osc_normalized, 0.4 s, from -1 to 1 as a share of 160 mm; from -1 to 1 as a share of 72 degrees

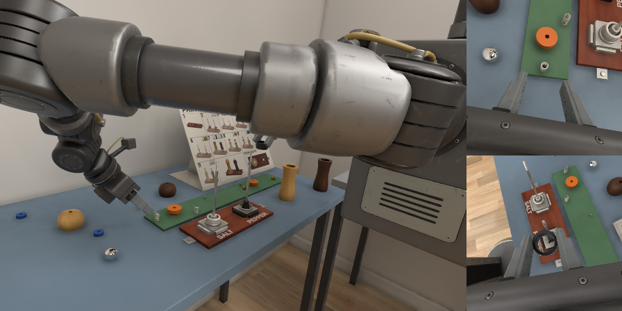R 444 -15 218, 5 64 -77, 100 -9 0, 33. L 562 283 62, -3 -64 -77, -100 5 0, 47. Camera -19 605 392, 65 -71 -28, -72 -69 9

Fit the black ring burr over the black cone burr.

[0.022, 0.200, -0.036, 0.000, 0.000, 0.000, 0.59, 0.000, 0.000, 0.000, 0.000, 0.000, 0.000, 0.15]
